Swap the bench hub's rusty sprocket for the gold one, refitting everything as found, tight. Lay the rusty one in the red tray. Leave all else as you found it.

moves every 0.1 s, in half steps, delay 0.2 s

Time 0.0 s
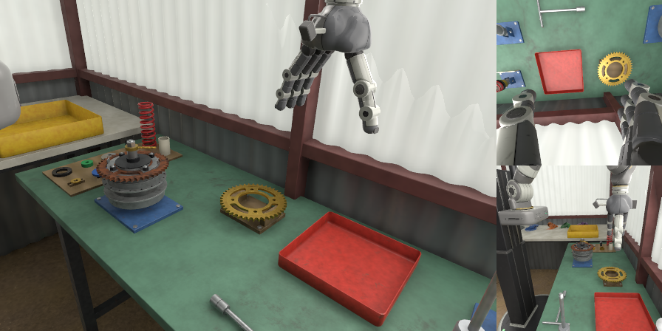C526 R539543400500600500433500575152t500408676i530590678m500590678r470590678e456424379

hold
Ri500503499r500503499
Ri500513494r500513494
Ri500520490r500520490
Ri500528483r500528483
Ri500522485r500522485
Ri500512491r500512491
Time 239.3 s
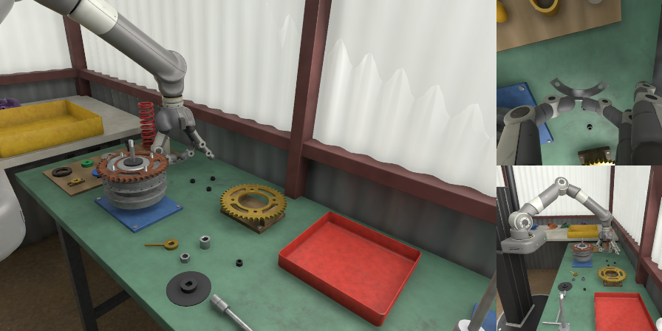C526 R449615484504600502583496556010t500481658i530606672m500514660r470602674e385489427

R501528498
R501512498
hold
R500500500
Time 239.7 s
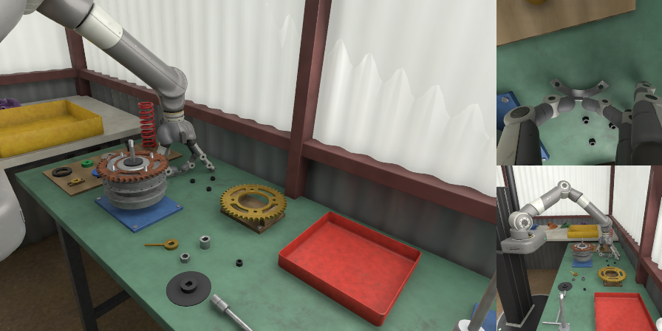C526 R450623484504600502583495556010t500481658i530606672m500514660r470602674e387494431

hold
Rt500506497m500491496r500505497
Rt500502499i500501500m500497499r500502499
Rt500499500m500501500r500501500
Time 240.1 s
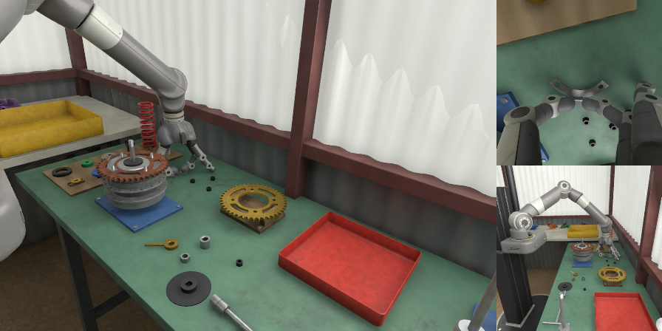C526 R450624484504600503583495556010t500481658i530606672m500514660r470602674e387495431

Rt500497500m500502500r500499500
Rt500496500i500500501m500504500
Rt500495500i500506496m500506500r500508495
Rt500497500i500512492r500515490
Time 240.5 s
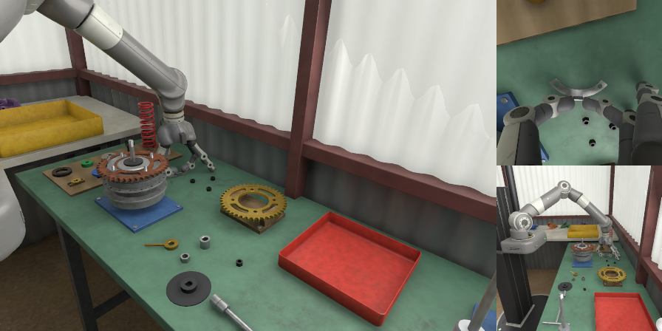C526 R450624484504600503583495556012t500480658i530606671m500515660r470601674e387495431

Ri500512491r500515490
Ri500509493r500511492
R500496500t500499500i500505496m500502500r500510492
R500476500500502500500i500506495r500507494
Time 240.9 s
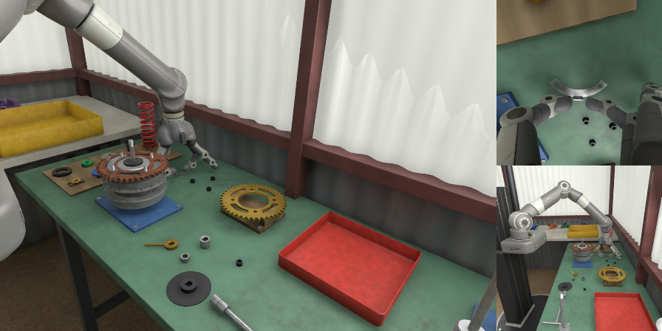C526 R450624484504600503583495556021t500476658i530616664m500521660r470616665e387495431

R499452497500510500500i500506495r500505495
R493430491500528500500
R488416482499546502500r500502498e457464474
R474414468499554502500r500505496
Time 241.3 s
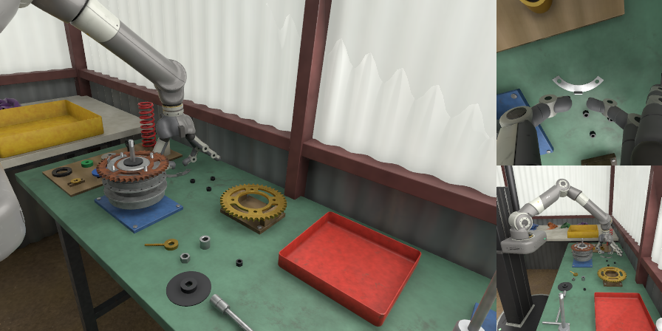C526 R449616484505600503586495550023t500476658i530623659m500522661r470622659e386491429

R463420453499558502500r500505496
R457430441499556502500
R455436436497554501500i500501499
R453440435497554501500e436464450
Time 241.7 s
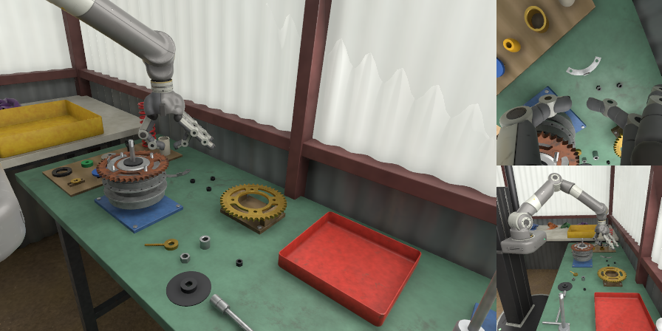C526 R444600477504600502599495516023t500476658i530623658m500522661r470624657e375482421

R451440435497554503500e438468446
R451438435498554504500i500502498e442468442
R451440435499554502500
R450442432497558501500
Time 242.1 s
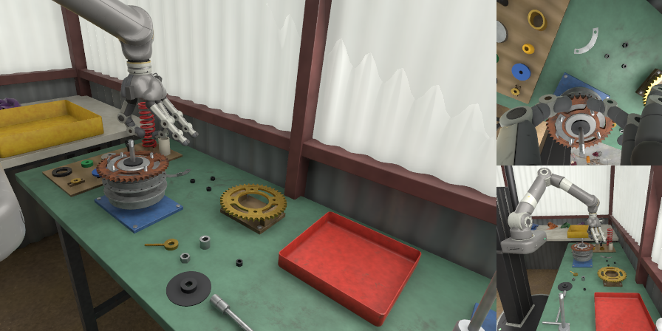C526 R432584461503600500595497470023t500476658i530623659m500522661r470624658e361472409

R450450432497564503500
R450476432498578504500
R452508433499590502500
R463546453499588502500
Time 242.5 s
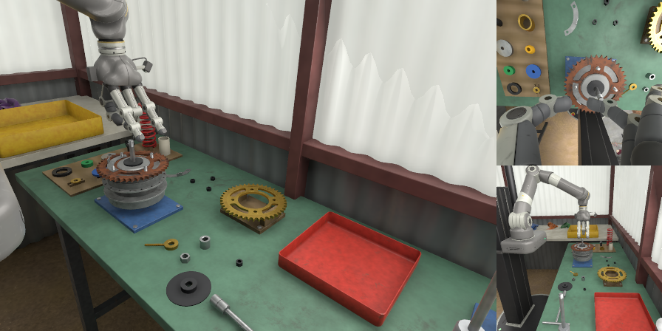C526 R421573446501600500571499429023t500476658i530623659m500522661r470624658e348467394

R479574472499576502500i500503497
R495574487499552502500
R499556493500530500500
R499538497
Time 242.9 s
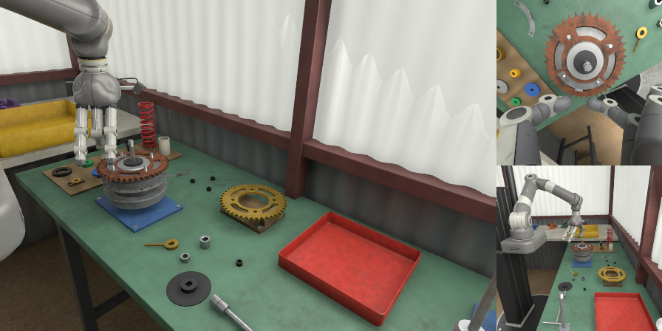C526 R415584437500600500516500401023t500476658i530623659m500522661r470623658e332479395

R498526499500502500500
R500512500
R501504498
hold
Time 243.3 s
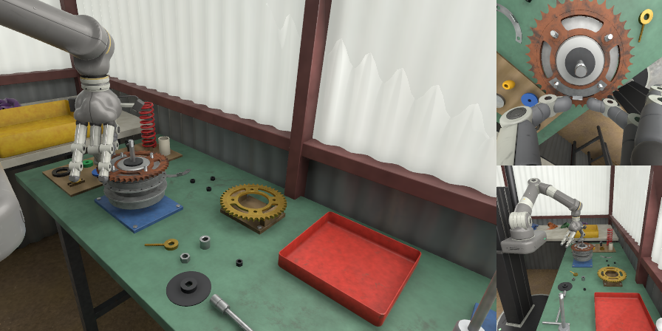C526 R414592437500600500507500400023t500476658i530622659m500522661r470623658e330486400

hold
Rt500504500i500502498m500495500
Rt500505500
Rm500494500
R499500502t500504500m500494500
Rt500503500m500494500
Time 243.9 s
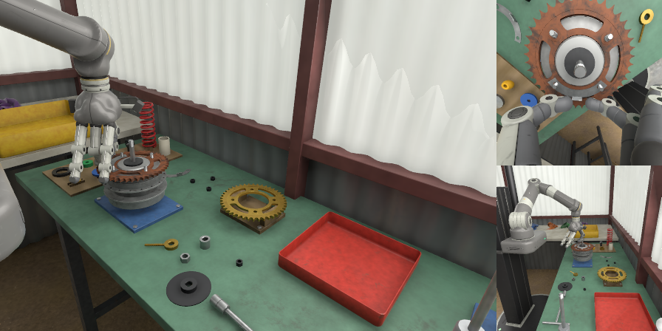C526 R414592437500600500508500400018t500478658i530622660m500519661r470623658e330487401

Rt500503500m500494500
Rt500500499m500497499r500501499
Rt500503497i500501499m500494496r500499501
Rt500506495i500497503m500490493r500495504
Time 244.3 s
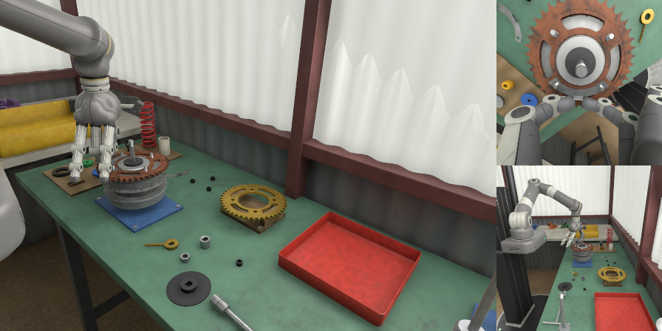C526 R414592437500600500508500400010t500481659i530621660m500514661r470623658e330487401

Rt500507495i500493506m500489493r500491507
R501498498t500509495i500492506m500488493r500491507
R501492498i500492506r500492506
R500486500i500493505r500492505
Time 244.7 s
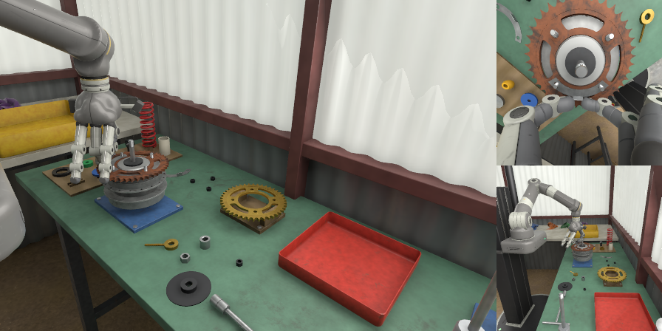C526 R414592437500600500508500400010t500480658i530618663m500514660r470618663e330487401

R500476500i500494504r500492505
R500462500500498500500t500508496r500492505
R505434498500490500500i500497502r500492505
R513414490498482499500i500497502
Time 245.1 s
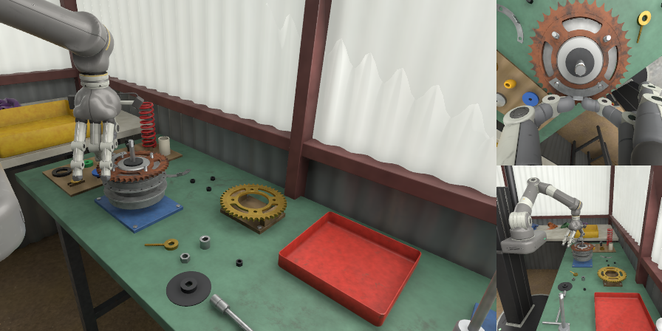C526 R414589437500600500508500400010t500480658i530609670m500514660r470608670e330485399

R530416474497474501500
R552430458497470501500
R570464446498470499500
R577498439498474499500
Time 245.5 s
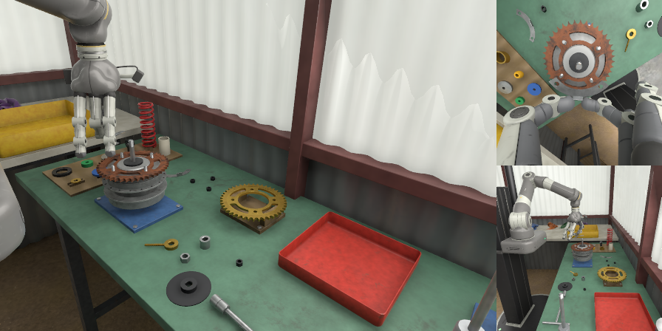C526 R416574435501600500518500402010t500480658i530606672m500513660r470601674e334474391

R579522435498478499500
R578534437498480499500
R578538437498480499500
R578540437499480497500
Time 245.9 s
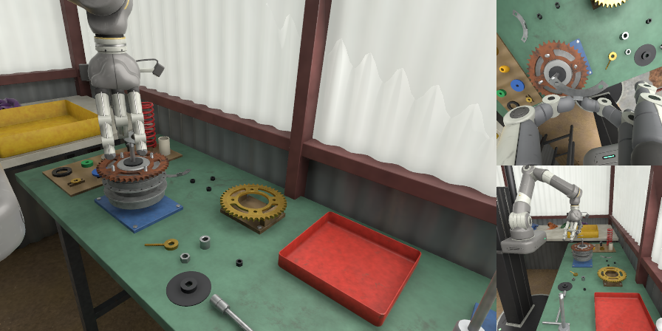C526 R434570421501600499540499409010t500480659i530605672m500513660r470600675e348464389

R575540438499482497500
R574538440499482497500e583492519
R574536442499482497500e571512542
R574536442499482497500e565532563
